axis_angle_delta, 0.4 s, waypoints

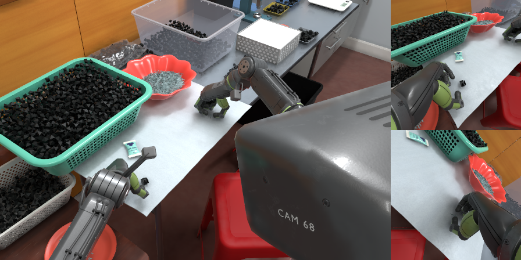R 536 -581 1, 1 -1 -100, 96 29 0, 5, tips 17 32 106, 18 62 107, 6 43 75, -10 40 66, -21 39 60. L 514 -227 22, -15 -47 -87, -95 31 0, 21, tips 16 -22 106, 17 -72 107, 6 -43 75, -10 -40 66, -21 -39 59. Camera 82 163 725, 42 -61 -67, -80 -59 4

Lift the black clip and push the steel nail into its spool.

right position: 0.2 -0.1 -0.4; rotation: 0.32 0.50 0.81 0.6; gripper: 0.5; thumb: 0.0 0.0 0.0; index: -0.1 -0.1 0.1; middle: 0.0 0.0 0.0; ring: 0.0 0.0 -0.1; little: 0.0 0.0 0.0
left position: 0.0 0.0 0.0; rotation: 0.50 0.54 0.68 0.5; gripper: 2.1; thumb: 0.0 -0.1 0.0; index: 0.0 0.0 0.0; middle: 0.0 0.0 0.0; ring: 0.0 0.0 0.0; little: 0.0 0.0 0.1
